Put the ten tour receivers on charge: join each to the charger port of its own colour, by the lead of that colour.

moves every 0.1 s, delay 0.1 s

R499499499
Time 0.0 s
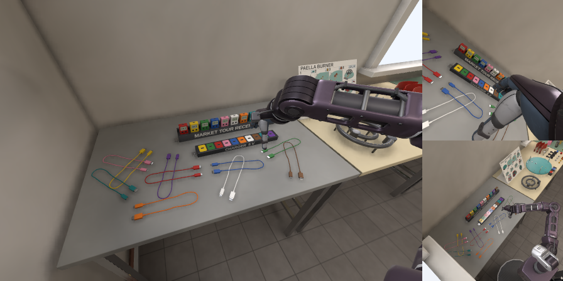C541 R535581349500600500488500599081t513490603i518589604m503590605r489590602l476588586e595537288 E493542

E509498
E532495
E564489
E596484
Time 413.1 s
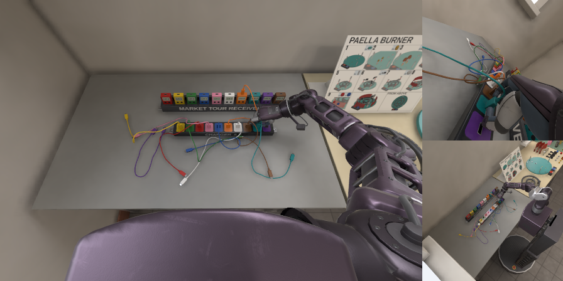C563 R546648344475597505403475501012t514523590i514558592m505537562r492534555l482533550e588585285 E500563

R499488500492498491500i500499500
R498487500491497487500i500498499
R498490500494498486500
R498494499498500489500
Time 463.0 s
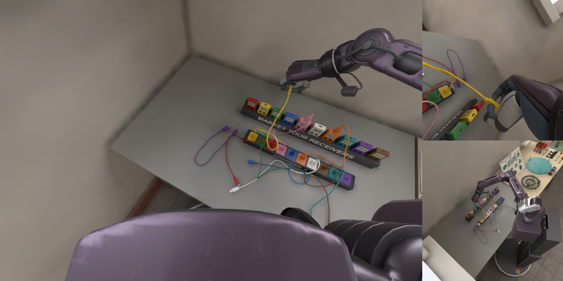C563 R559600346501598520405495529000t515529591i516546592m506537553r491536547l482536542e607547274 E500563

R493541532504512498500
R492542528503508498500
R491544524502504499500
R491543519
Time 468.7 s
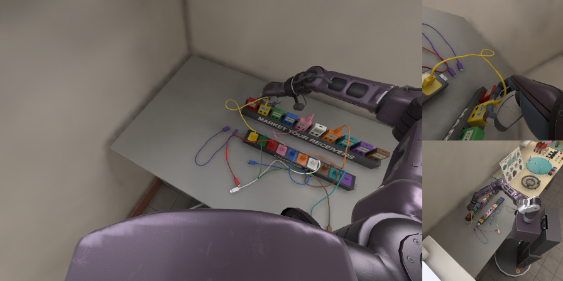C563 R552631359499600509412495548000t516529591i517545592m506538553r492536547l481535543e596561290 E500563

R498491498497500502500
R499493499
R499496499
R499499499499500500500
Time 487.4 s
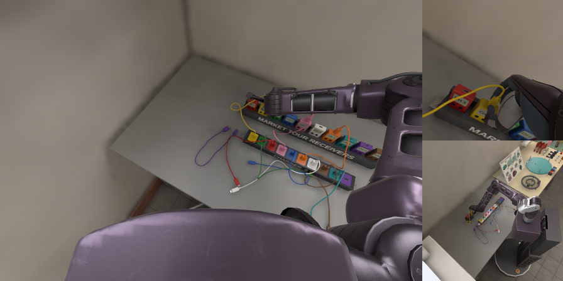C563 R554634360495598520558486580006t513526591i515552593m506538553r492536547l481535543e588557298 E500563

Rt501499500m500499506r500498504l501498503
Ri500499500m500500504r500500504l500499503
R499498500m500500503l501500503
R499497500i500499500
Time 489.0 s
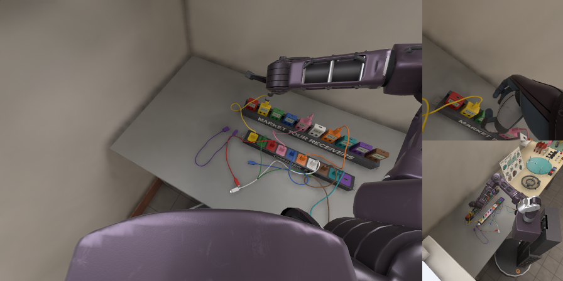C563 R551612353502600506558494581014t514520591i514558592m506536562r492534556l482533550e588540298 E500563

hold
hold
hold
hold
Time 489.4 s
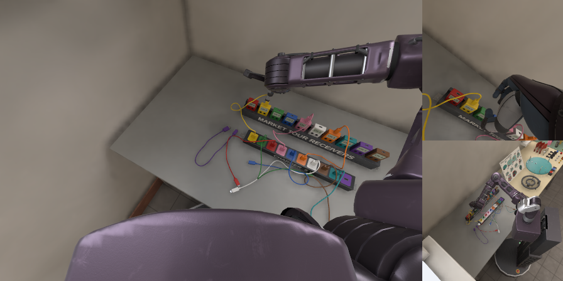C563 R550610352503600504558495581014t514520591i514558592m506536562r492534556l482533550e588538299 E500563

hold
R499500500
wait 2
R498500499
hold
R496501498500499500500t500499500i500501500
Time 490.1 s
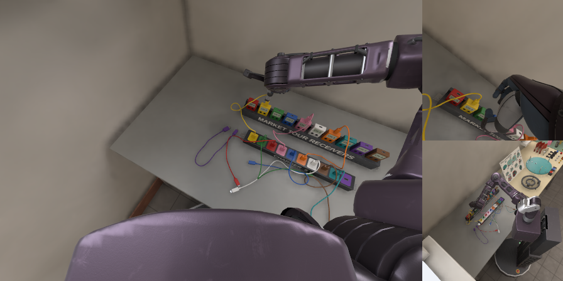C563 R550611352503600504558495581014t514520591i514558592m506536562r492534556l482533550e588538299 E500563

R485508497500492500500
R470516495500483500500
R461523493500472500500e492509508
R458527493499464500500e494514506
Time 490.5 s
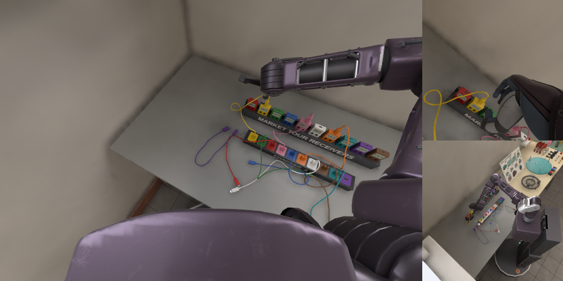C563 R543615351502600504545495589015t514520591i514559592m506536562r492534556l482533550e585541302 E500563

R461529493499460500500e499522502
R464531493499458501500
R469534494499459501500
R471539495499459500500e497526501
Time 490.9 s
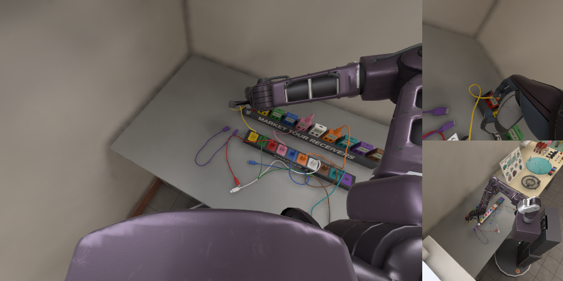C563 R528626348500600503493497600015t514520591i514559592m506536562r492534556l482533550e583549303 E500563

R474542496500464500500e491527504
R478543497500471500500
R486536498500483501500
R493525498
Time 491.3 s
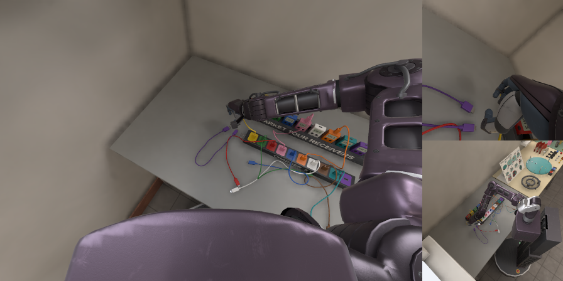C563 R519641347499600502453498588015t514520591i514559592m506536562r492534556l482533550e580557304 E500563

R498512499
hold
hold
hold
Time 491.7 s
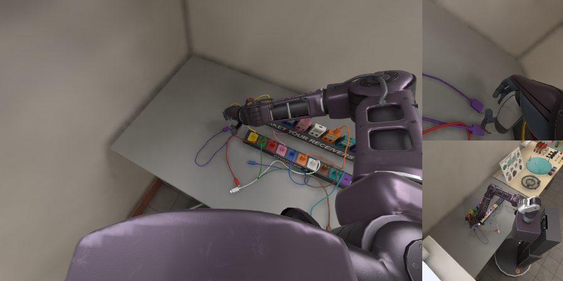C563 R518648347498600502448497585015t514520591i514559592m506536562r492534556l482533550e578562305 E500563

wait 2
R500499499
hold
R500499500
hold
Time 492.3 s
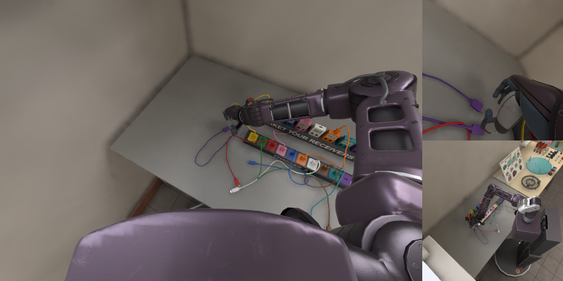C563 R518648347498600502448497585015t514520591i514559592m506536562r492534556l482533550e578562304 E500563

hold
R499500499
R496504497
R489512492
R488516491500501499500
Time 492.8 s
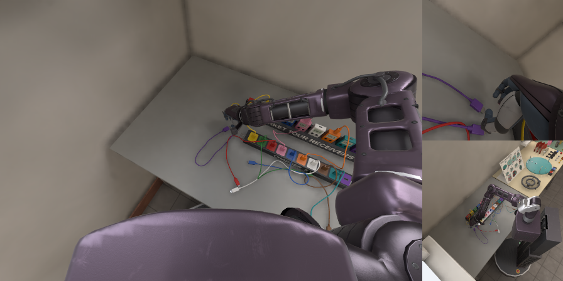C563 R518649347498600502448497585015t514520591i514559592m506536562r492534556l482533550e578563304 E500563

R492516494
R497513498
R499511499
R500508499
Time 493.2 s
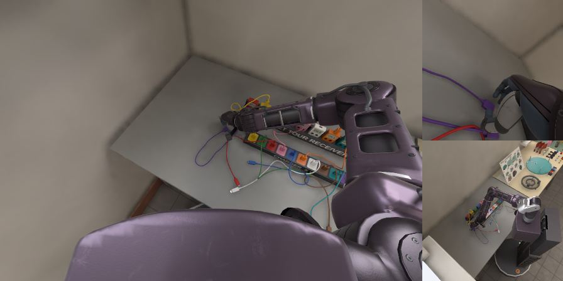C563 R515655344499600502449498586015t514520591i514559592m506536562r492534556l482533550e576569304 E500563

R499505499
R499503499
hold
hold
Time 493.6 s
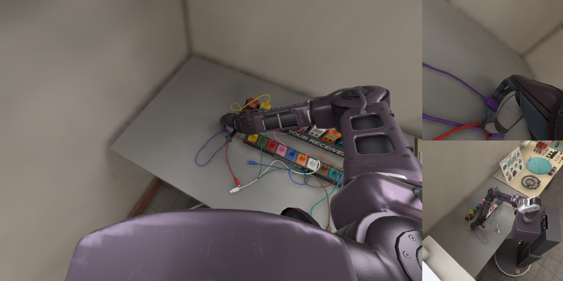C563 R515657344499600502449498586015t514520591i514559592m506536562r492534556l482533550e575571304 E500563

hold
R499500500
R499501500
hold
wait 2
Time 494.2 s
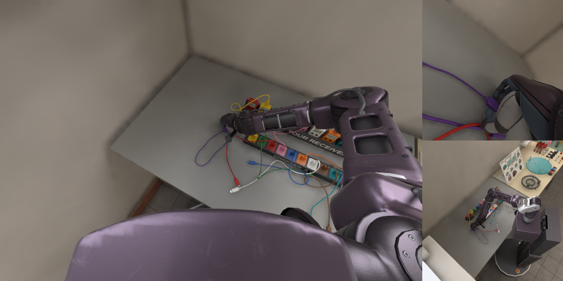C563 R515658345499600502449498586016t514519591i514559592m506536562r492534556l482533550e575571304 E500563

R500501499
R500502499
Rt499500500
hold
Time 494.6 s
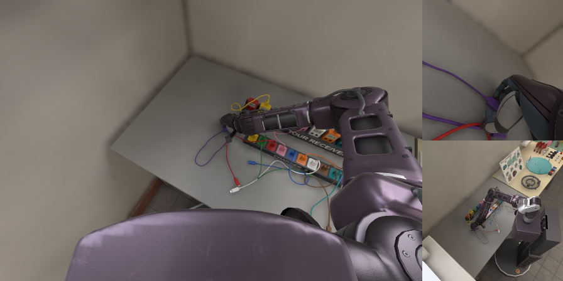C563 R515658345499600502449498586016t514519591i514559592m506536562r492534556l482533550e575571304 E500563

hold
Rt500502500i500498500
Rt500505500i500495500
hold
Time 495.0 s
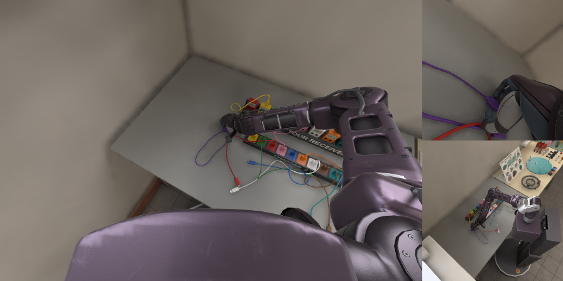C563 R515658345499600502449498586015t514520591i514559592m506536562r492534556l482533550e575571304 E500563

Ri501495500
Ri501495500
Rt501503500i501495500
Rt500498500i500495500
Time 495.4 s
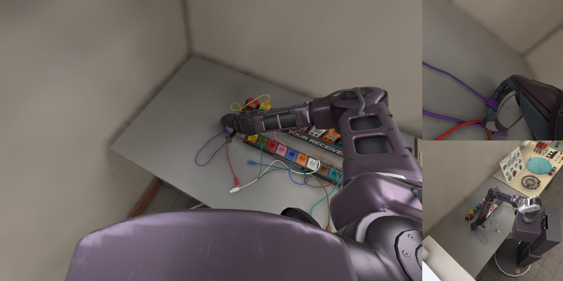C563 R515658345499600502449498586009t514523591i515553592m506536562r492534556l482533550e575571304 E500563

Rt500499500i500499500
Rt500503498i500497498r500500499
Rt501507497i501495497m500500498r500500497l500500498
Rt501508497i501493497m500500497
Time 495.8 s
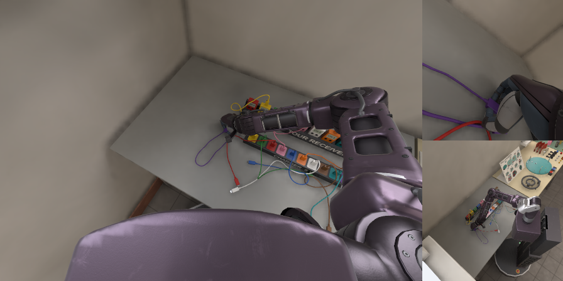C563 R515658345499600502449498586008t514522591i515550592m506536562r492534555l482533550e575571304 E500563

R499497500t501507498l501500498
R499494500m500500497r500500498l501501498
R499488500t500506498i501494497m500500497r500500498
R499482499t500504498i501496498r500500498l500500498e505485502
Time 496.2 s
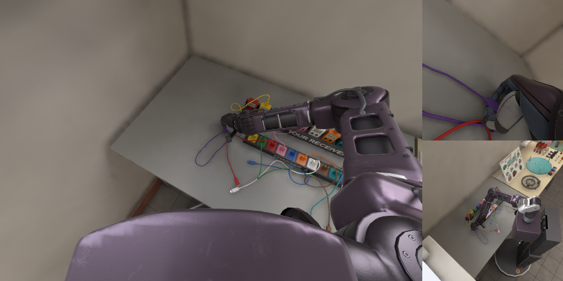C563 R515657345499600502449498586006t515524591i515550592m506536559r492534552l482533547e575571304 E500563

R499476499m500500498r500500498l500500498e505480503
R499472499m500501499r500501498e506477503
R499477499t500503499e504483502
R499488499e502491501
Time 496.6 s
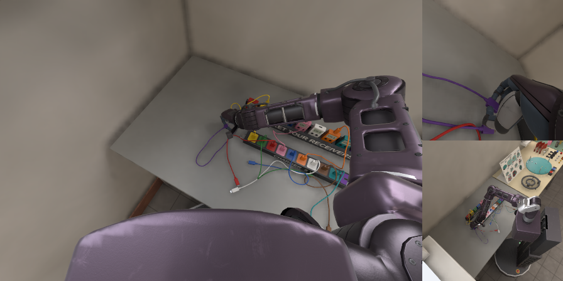C563 R515649344499600502449498586006t515525591i515550592m506537556r492534550l482534545e577564305 E500563

Re501497500
hold
hold
R495491490501495500500t501504498i501495497l500500501
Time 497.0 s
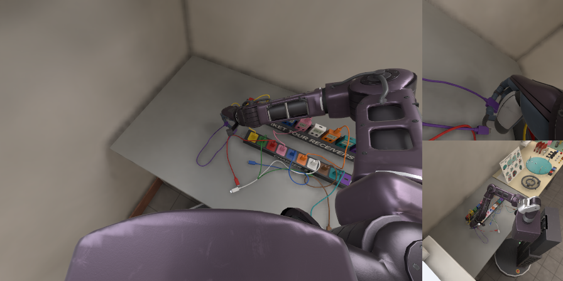C563 R515646344499600502449498586006t515525591i515550592m506537556r492535549l482534545e578562305 E500563

R490482479501488501500i501494497l500501500
R487474470501481501500t500505498m500500499
R486472465500476501500m500500498r499501499l500501499e506470500
R487472461500472500500l500500499e506470499
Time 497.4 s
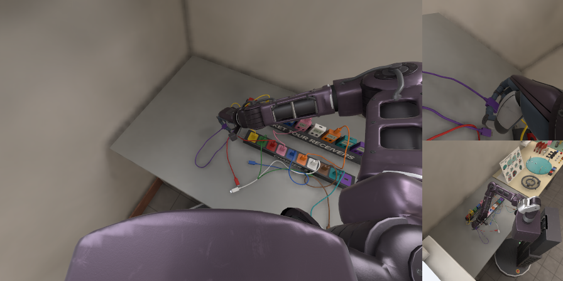C563 R510637334497600503431496572006t515525591i515550592m506537555r492535549l482535544e581555304 E500563

R489473458500470500500t500506497i501493496r500501498e507472497
R493476456500471501500t500508497i501492496m500501499l500500499
R497479454500475501500t501509496i502491495
R501483454500483501500t501510496i502490495
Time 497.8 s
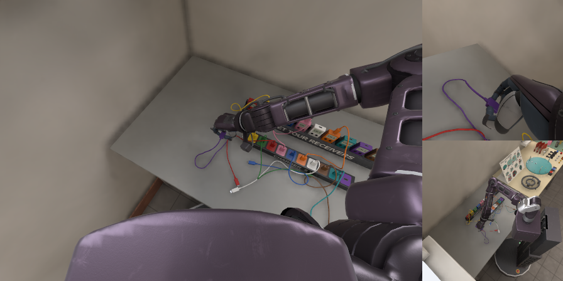C563 R508629320496600502410495544006t515525591i515550592m506538553r492536547l482535543e583547303 E500563

R503486456500490500500t501511495i502489494
R503490465e517507486
R502493476e515509488
R500497488t501509496i502490495e510509492
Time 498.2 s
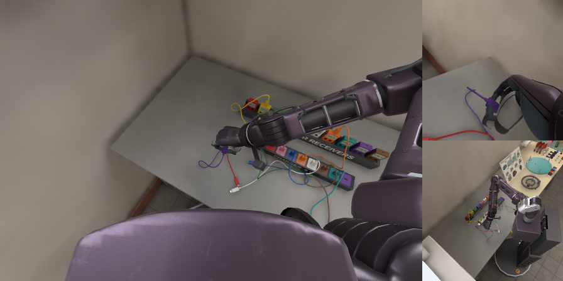C563 R509623305495600502406495533007t515525591i515550592m506538553r492536547l482535543e589544299 E500563

R499499496t500506498i501493497m500500499e504503497
Rt500505498i501494497
hold
Rm500499501
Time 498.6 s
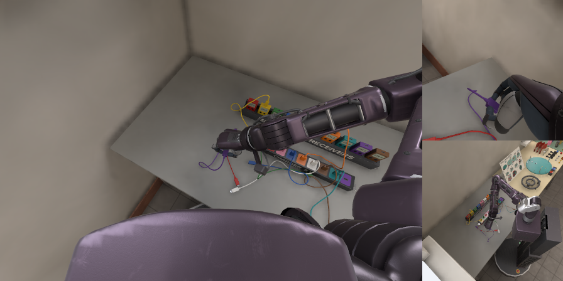C563 R509623303495600502406495533006t515525591i515550592m506538553r492536547l482535543e591547297 E500563

hold
hold
R499501499
hold
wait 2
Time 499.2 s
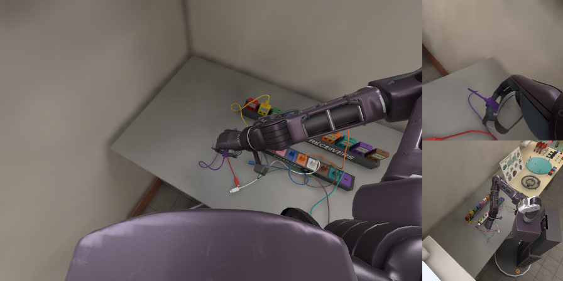C563 R509624302495600502406495533006t515525591i515550592m506537553r492536547l482535543e591547297 E500563

B499498498
B495491491
B490481481
B485471471
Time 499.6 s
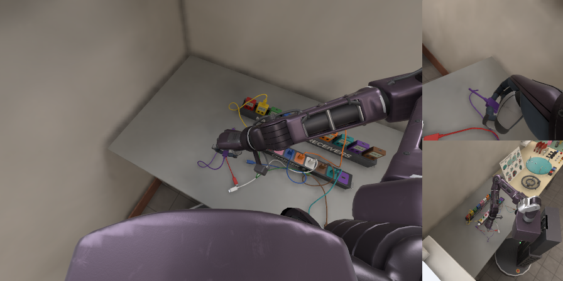C563 R510624302496600502406495533006t515525591i515550592m506537553r492536547l482535543e591547297 E500563

R503499497 B480463463
B476457455
B472451449
B469447445
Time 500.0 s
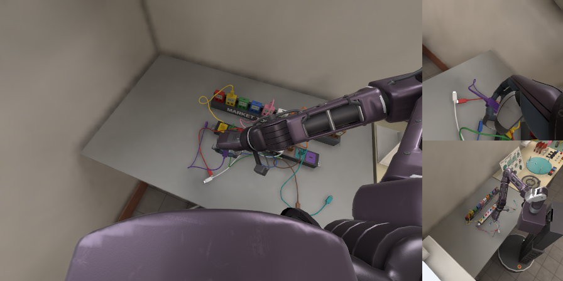C563 R509624302495600502406495533006t515525591i515550592m506537553r492536547l482535543e587547299 E500563

B467444442
B468445442
B469445443
B470448445
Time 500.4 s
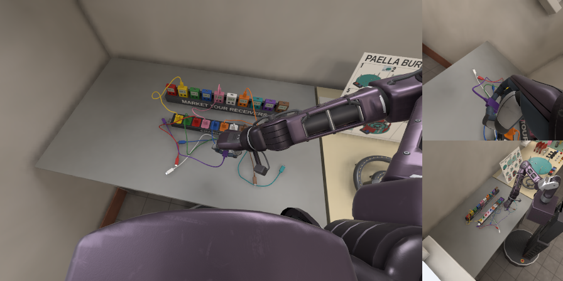C563 R509624302495600502406495533006t515525591i515550592m506537553r492536547l482535543e590547297 E500563

B472452450
B476457456
R498499499500499500500 B481465464
R497500501 B485473472
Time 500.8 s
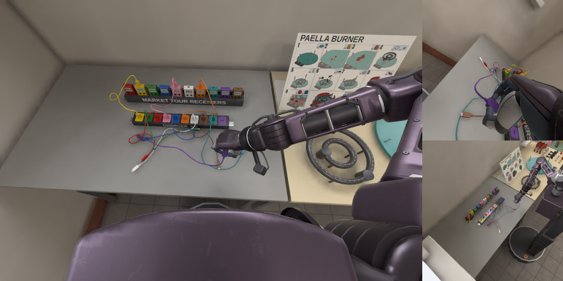C563 R508623303495600502406494533006t515525591i515550592m506537553r492536547l482535543e586547300 E500563

B490482481
hold
hold
hold
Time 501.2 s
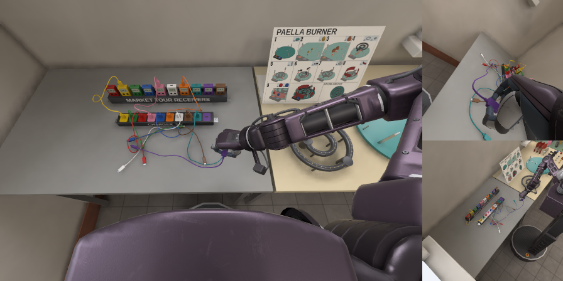C563 R508623303495600502405494532006t515525591i515550592m506537553r492536547l482535543e589547298 E500563

hold
hold
hold
hold
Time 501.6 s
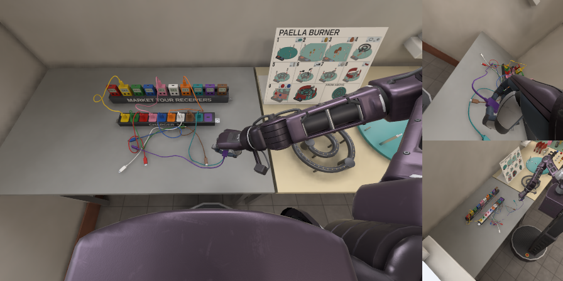C563 R509623303495600502405495532006t515525591i515550592m506537553r492536547l482535543e591547297 E500563

hold
R507501501
R516502502500501500500e516502484
R525502503500502500500e524503476
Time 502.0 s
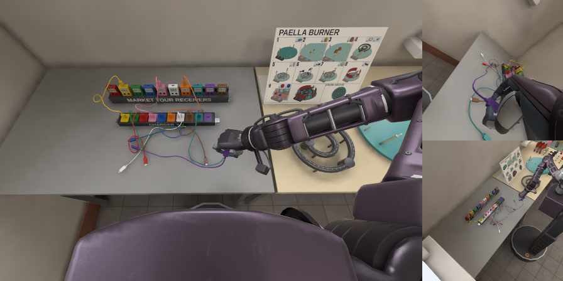C563 R511624303495600502405495532006t515525591i515550592m506537553r492536547l482535543e592546296 E500563

R528503504500503500500
R529503505500504500500e522497473
R529503505500504499500e518498474
R529503505500504499500e518496474
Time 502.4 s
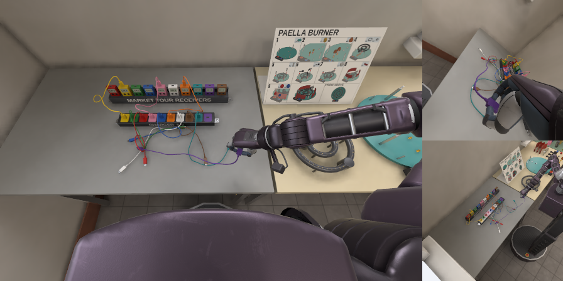C563 R523625305495600502407495537006t515525591i515550592m506537553r492536547l482535543e602546284 E500563

R530503504500503500500e515495475
R530504505500503500500e513494477
R529504504500503499500e511494479
R524503504e509497482
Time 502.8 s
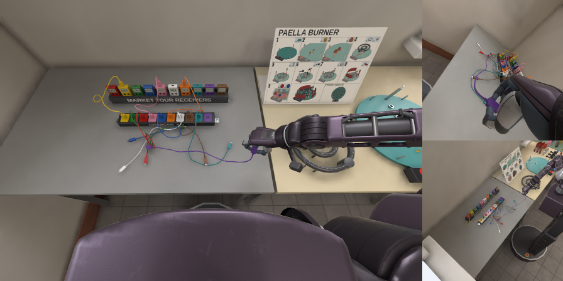C563 R534627307495600502409494541006t515525591i515550592m506537553r492536547l482535543e606545277 E500563

R517502503e508501484
R509501502500500500500e504502491
Re502501496
hold
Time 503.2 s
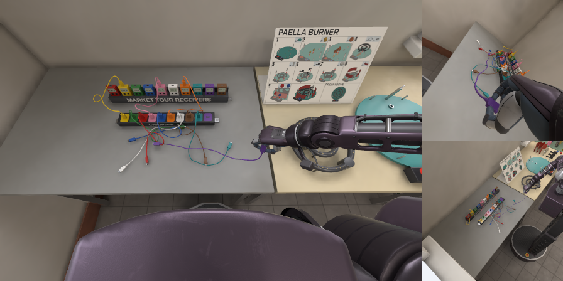C563 R540627308495600502409495542006t515525591i515550592m506537553r492536547l482535543e609545271 E500563

hold
R499500499
hold
hold
